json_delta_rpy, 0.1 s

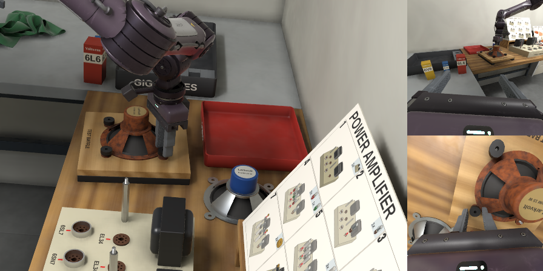R 437 -290 62, -1 0 -100, 35 94 0, 30. L 408 350 162, 38 -91 -15, -93 -37 -8, 110. Base. Camera -425 -1094 840, 66 53 -53, 67 -73 10

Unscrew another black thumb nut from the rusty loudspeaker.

{"right": {"rotation": {"roll": 0.0, "pitch": 0.0, "yaw": -6.5}}}
